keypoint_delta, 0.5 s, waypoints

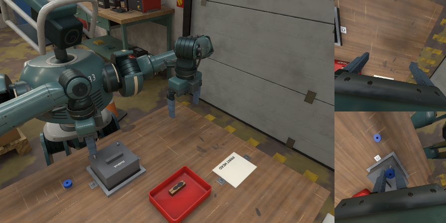R -221 477 480, 0 100 -1, -37 1 93, 23. L 59 451 649, 1 100 1, 73 -1 69, 110. Base. Camera 586, 0 59 81, 100 0 0

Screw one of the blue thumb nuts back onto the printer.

R500513500497501509503501492 L501500500498501501498500501
